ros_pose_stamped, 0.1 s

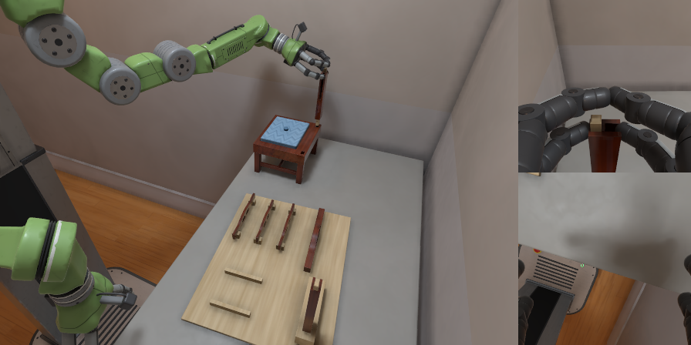R 440 -150 129, 0 1 -100, 39 -92 -1, 126, tips 18 -74 147, 18 74 147, -18 74 147, -18 -74 147. L 573 722 337, 94 1 -34, 1 -100 0, 0, tips 18 8 141, 18 -2 138, -18 -18 146, -18 18 146. Base. Camera 810 -264 735, -33 69 -64, 90 43 0
right_pose: {position: {x: 0.4404, y: -0.1496, z: 0.1286}, orientation: {x: -0.980, y: -0.198, z: -0.003, w: 0.005}}
right_gripper: {position: 0.1261}
right_thumb: {thumb_x: 0.0184, thumb_y: -0.0738, thumb_z: 0.1467}
right_index: {index_x: 0.0184, index_y: 0.0736, index_z: 0.1467}
right_middle: {middle_x: -0.0184, middle_y: 0.0736, middle_z: 0.1467}
right_ring: {ring_x: -0.0184, ring_y: -0.0737, ring_z: 0.1467}
left_pose: {position: {x: 0.5734, y: 0.7219, z: 0.3373}, orientation: {x: -0.819, y: -0.004, z: -0.574, w: 0.004}}
left_gripper: {position: 0.0000}
left_thumb: {thumb_x: 0.0184, thumb_y: 0.0080, thumb_z: 0.1407}
left_index: {index_x: 0.0184, index_y: -0.0023, index_z: 0.1383}
left_middle: {middle_x: -0.0184, middle_y: -0.0181, middle_z: 0.1459}
left_ring: {ring_x: -0.0184, ring_y: 0.0177, ring_z: 0.1459}
base: {forward: 0.0000, left: 0.0000, turn_left: 0.000}

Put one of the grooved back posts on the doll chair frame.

right_pose: {position: {x: 0.4403, y: -0.1497, z: 0.1286}, orientation: {x: -0.980, y: -0.198, z: -0.004, w: 0.005}}
left_pose: {position: {x: 0.5733, y: 0.7219, z: 0.3374}, orientation: {x: -0.819, y: -0.004, z: -0.574, w: 0.004}}
left_gripper: {position: 0.0033}
left_thumb: {thumb_x: 0.0184, thumb_y: 0.0150, thumb_z: 0.1427}
left_index: {index_x: 0.0184, index_y: -0.0103, index_z: 0.1423}
left_middle: {middle_x: -0.0184, middle_y: -0.0041, middle_z: 0.1409}
left_ring: {ring_x: -0.0184, ring_y: 0.0037, ring_z: 0.1409}
